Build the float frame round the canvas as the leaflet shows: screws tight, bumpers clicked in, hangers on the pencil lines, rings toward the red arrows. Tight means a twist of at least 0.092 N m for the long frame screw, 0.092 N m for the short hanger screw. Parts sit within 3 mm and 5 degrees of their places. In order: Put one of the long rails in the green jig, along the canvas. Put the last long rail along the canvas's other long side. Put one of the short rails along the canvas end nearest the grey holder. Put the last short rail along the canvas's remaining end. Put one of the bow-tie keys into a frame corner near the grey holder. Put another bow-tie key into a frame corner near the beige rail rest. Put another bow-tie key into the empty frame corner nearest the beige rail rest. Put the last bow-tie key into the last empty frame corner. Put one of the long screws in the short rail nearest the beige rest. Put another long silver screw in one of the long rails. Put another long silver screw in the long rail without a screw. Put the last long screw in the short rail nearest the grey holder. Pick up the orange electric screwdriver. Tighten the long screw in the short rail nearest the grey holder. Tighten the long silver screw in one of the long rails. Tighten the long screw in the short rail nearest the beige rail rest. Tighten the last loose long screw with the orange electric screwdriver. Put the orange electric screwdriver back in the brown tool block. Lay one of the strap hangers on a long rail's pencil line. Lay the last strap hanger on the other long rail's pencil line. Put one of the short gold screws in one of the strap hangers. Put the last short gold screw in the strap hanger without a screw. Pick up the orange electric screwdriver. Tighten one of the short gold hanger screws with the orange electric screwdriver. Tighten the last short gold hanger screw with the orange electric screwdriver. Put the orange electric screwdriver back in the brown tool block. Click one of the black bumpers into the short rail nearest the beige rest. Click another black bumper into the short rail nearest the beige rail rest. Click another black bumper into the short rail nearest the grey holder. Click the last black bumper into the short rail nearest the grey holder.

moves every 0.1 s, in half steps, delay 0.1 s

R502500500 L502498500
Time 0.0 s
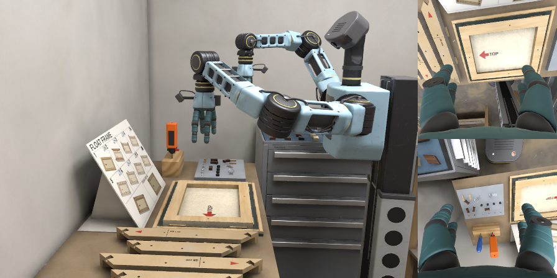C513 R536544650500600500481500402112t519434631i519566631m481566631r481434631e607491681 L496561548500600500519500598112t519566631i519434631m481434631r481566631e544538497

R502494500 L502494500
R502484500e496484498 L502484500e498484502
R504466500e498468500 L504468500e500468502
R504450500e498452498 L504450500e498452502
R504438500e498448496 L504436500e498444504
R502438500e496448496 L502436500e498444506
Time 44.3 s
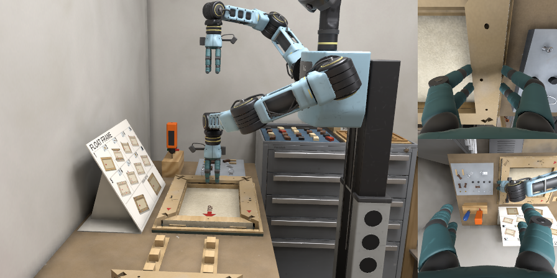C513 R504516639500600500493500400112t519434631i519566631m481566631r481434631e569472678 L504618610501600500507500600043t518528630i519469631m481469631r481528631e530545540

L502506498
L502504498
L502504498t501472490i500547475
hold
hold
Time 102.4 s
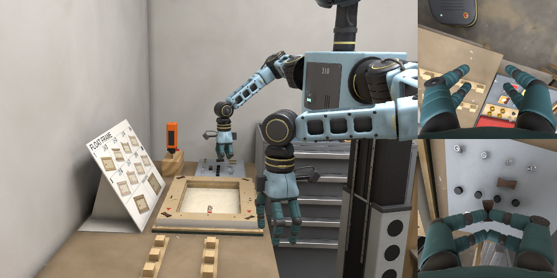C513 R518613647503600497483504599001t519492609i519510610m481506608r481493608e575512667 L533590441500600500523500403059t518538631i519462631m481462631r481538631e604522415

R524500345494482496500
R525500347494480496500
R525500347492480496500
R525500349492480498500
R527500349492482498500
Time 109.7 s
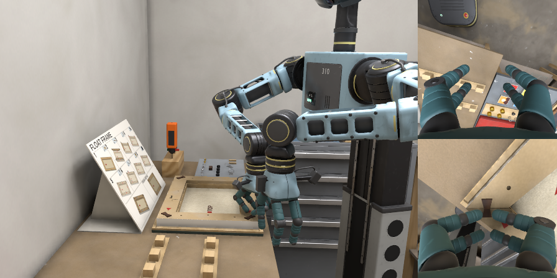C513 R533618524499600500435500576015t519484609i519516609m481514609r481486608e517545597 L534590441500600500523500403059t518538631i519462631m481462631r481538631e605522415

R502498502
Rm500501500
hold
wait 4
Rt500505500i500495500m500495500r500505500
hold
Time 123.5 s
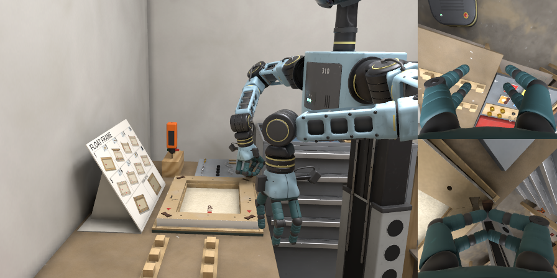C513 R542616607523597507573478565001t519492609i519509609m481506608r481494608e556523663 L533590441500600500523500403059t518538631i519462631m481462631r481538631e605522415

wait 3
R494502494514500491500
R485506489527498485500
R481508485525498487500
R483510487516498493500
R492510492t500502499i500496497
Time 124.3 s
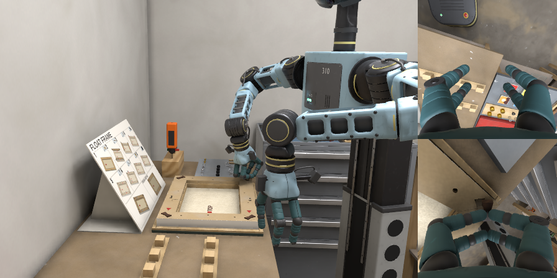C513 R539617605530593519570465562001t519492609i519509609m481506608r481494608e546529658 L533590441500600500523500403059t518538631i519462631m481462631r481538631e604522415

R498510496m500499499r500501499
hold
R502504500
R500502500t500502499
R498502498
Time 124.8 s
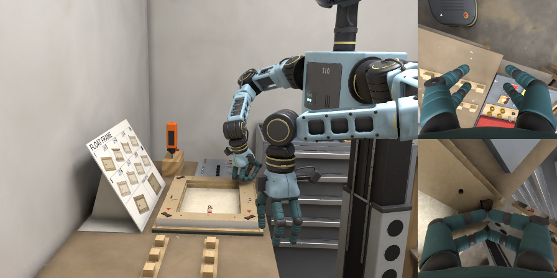C513 R539619605530593520570464561001t519492609i519509609m481507608r481493608e545530657 L534590441500600500523500403059t518538631i519462631m481462631r481538631e605522415

R498500498498500502500
R498500498496500504500
R500500500489500513500
R502502500483500519500
R504502502479500523500
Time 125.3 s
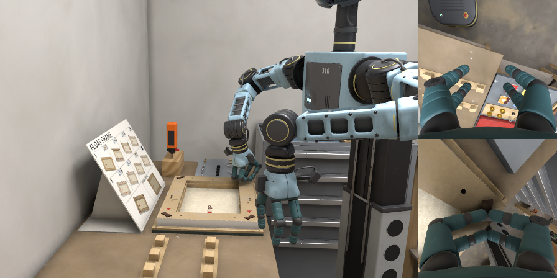C513 R538619604524596515572472563001t519492609i519509609m481507608r481493608e548529659 L534590441500600500523500403059t518538631i519462631m481462631r481538631e605522415

R504502502479500523500
R504502504483500519500
R504502502489500513500
R504500502494500506500
R502500502
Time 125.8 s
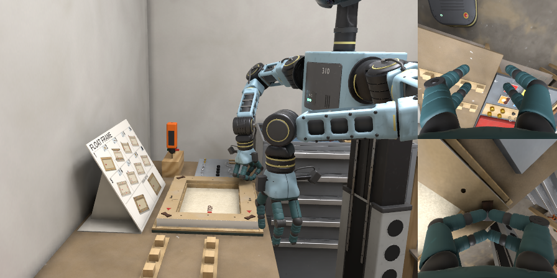C513 R538619604512599504575488566001t519492609i519509609m481507608r481493608e555524662 L534590441500600500523500403059t518538631i519462631m481462631r481538631e605522415

hold
hold
hold
R502502502502502498500
R504504502504502496500
hold
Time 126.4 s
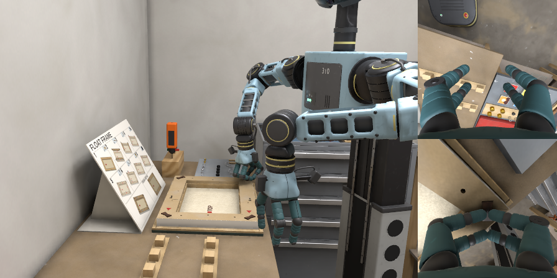C513 R538620604513599505575487565001t519492609i519509609m481507608r481493608e554524662 L534590441500600500523500403059t518538631i519462631m481462631r481538631e605522415

R504504502
R502504502
Rm500498499r500502499
Rt500503498
R502502500
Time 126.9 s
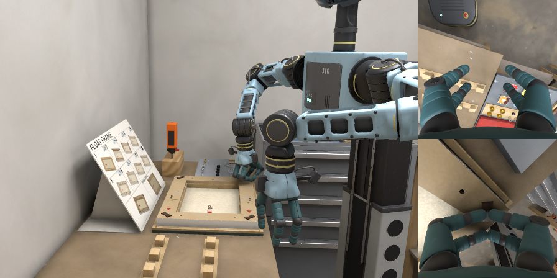C513 R539620604514599505575486565001t519492609i519509609m481507608r481493608e554525662 L534590441500600500523500403059t518538631i519462631m481462631r481538631e605522415

Rt500503499
Ri500495497
hold
Rt500502499i500495497
Rt500501499i500498498m500499499r500501499
R502500502t500499500i500501500m500501500r500499500
Rt500497500i500503500m500503500r500497500
Rt500495500i500505500m500505500r500495500
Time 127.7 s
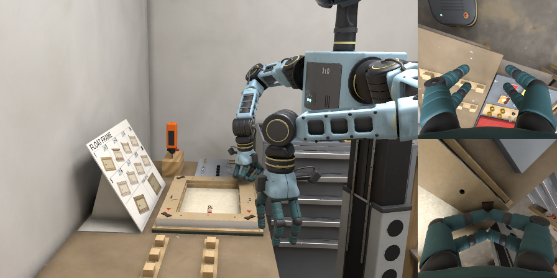C513 R539620604514599505575486565001t519492609i519510609m481507608r481493608e554525662 L533590441500600500523500403059t518538631i519462631m481462631r481538631e605522415

Rt500492500i500506500m500508500r500492500
Rt500492501m500507501r500493501
Rt500493501
hold
R500480500
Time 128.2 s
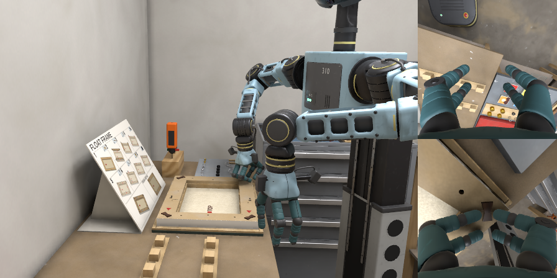C513 R539620604514599505575486565016t519484608i519516610m481515609r481485609e554525662 L534590441500600500523500403059t518538631i519462631m481462631r481538631e605522415

R500454502m500501500
R487424511498516506500t500500501r500499500
R469410524497536514500t500502500
R462416532495548516500
R463436530495546512500
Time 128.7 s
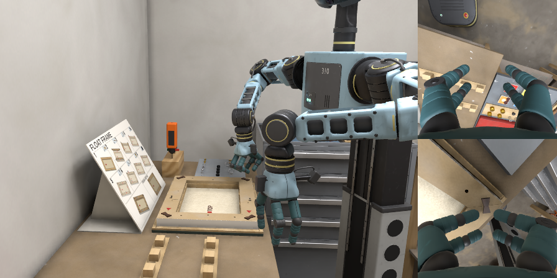C513 R536610606511599504580489558019t519482609i519516610m481516609r481484609e560519665 L533590441500600500523500403059t518538631i519462631m481462631r481538631e605522415

R475462521494532506500t500501500
R487482511
hold
hold
hold
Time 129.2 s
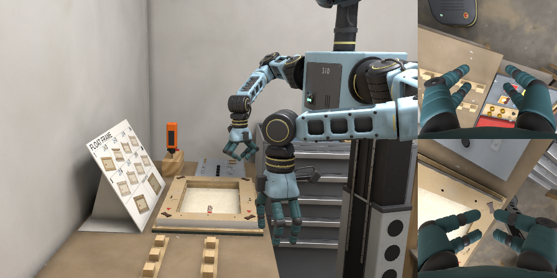C513 R531601610506600499592495540017t519483609i519516610m481516609r481483609e568513667 L533590441500600500523500403059t518538631i519462631m481462631r481538631e604522415

hold
hold
Rt500499501m500501501r500499501
Rt500492510i500508509m500508510r500492510
Rt500477520i500524520m500524521r500476521
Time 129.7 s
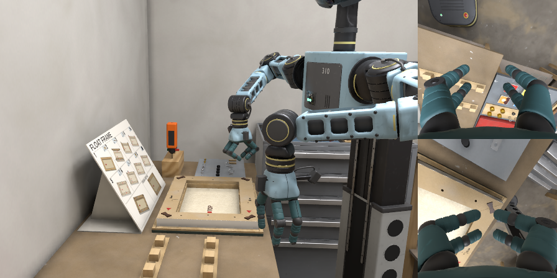C513 R531601610506600499592495540018t519483610i519517610m481517610r481483609e568513667 L533590441500600500523500403059t518538631i519462631m481462631r481538631e604522415

Rt500461520i500541521m500540521r500460521
Rt500462511i500537513m500537513r500463513
Rt500476503i500529503m500529503r500471503
Rt500488499
hold
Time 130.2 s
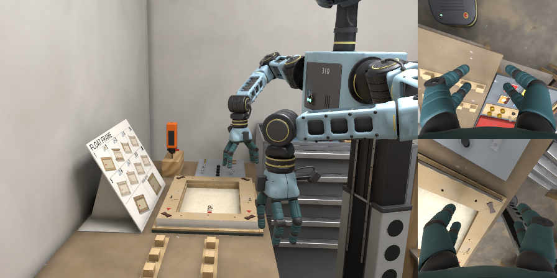C513 R531601610506600499592495540111t519436632i519564631m481564632r481436631e568513667 L533590441500600500523500403059t518538631i519462631m481462631r481538631e604522415

hold
R502494500t500508500i500491500m500491500r500509500
R500486502500500498500t500512500i500487500m500488500r500512500
R500476502500500496500t500511500i500488500m500489500r500512500
R496474504500502496500t500511500i500489500m500489500r500511500
R486484509500506500500t500511500i500488500m500489500r500511500
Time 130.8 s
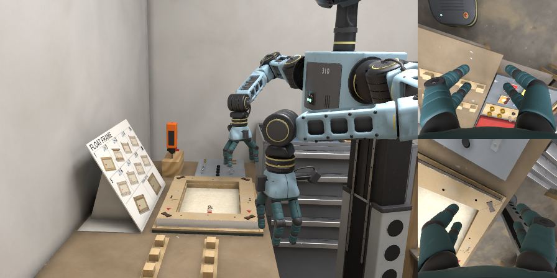C513 R531599610507600499592495540093t519445631i519555631m481556631r481445631e569513667 L533590441500600500523500403059t518538631i519462631m481462631r481538631e604522415

R475498515502510506500t500511500i500488500m500489500r500511500
R467508520502512506500t500511500i500488500m500489500r500511500
R463510522502514506500t500511500i500488500m500489500r500511500
R463512522502514504500t500511500i500488500m500489500r500511500
R463512522502514502500t500512500i500488500m500489500r500511500
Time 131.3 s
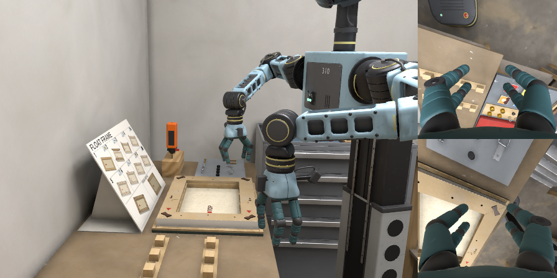C513 R525598613505600499594496533060t519462632i519538631m481540632r481460631e568513667 L533590441500600500523500403059t518538631i519462631m481462631r481538631e604522415

R463512522500514502500t500512500i500488500m500488500r500512500
R463512522500514502500t500513500i500488500m500488500r500512500
R463512522500514504500i500488500m500487500r500513500
R465512522502514502500t500506500i500494500m500492500r500508500
R465510522502514502500t500504500i500495500m500493500r500506500
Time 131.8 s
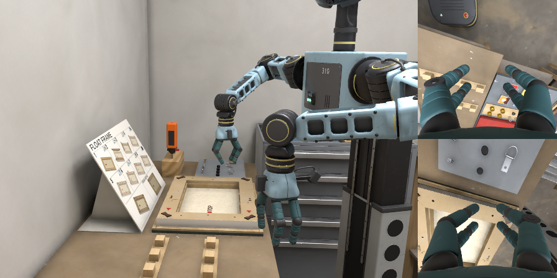C513 R516602618503600499597497522022t519481632i519520631m481522632r481479632e565515666 L533590441500600500523500403059t518538631i519462631m481462631r481538631e605522415

R465510522502514502500t500504499i500496499m500495499r500504499
R463512522500514504500t500507498i500490497m500491497r500509497
R463512522500514504500t500500499i500499500m500499500r500502500
R463512522500514504500t500498500
R463512522502512502500
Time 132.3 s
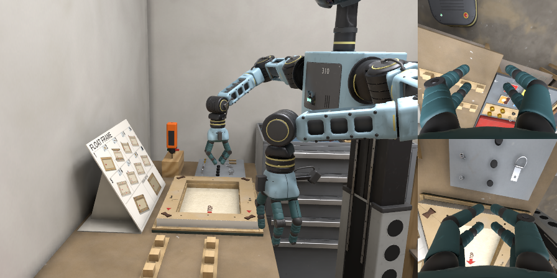C513 R508604623502600499599498512011t519486630i519513630m481514630r481486630e561517665 L533590441500600500523500403059t518538631i519462631m481462631r481538631e605522415

R463512522502514502500m500501500
R463512522502514502500
R465512522500514504500
R467512520500512504500
R469514520500512502500
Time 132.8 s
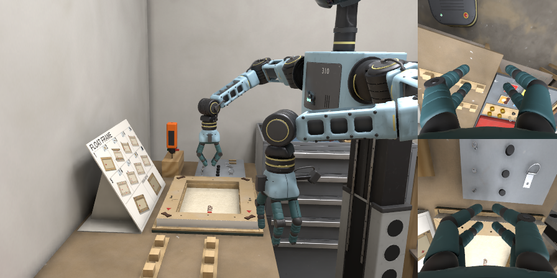C513 R500607627501600500600499502015t519484631i519516631m481516631r481484631e558519664 L533590441500600500523500403059t518538631i519462631m481462631r481538631e605522415

R473516517502510502500
R479520513502508502500
R485522511502506502500
R490522506500504502500
R494520504500504502500
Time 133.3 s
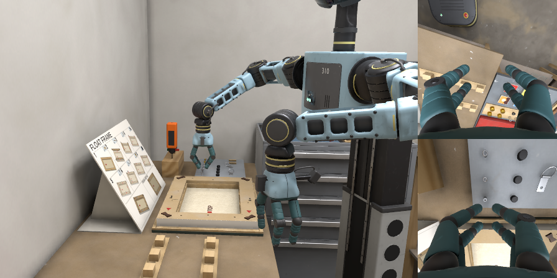C513 R494611631500600501600500495015t519484631i519516631m481516631r481484631e554521663 L533590441500600500523500403059t518538631i519462631m481462631r481538631e605522415

R498516502
R500512500
hold
R502502500
hold
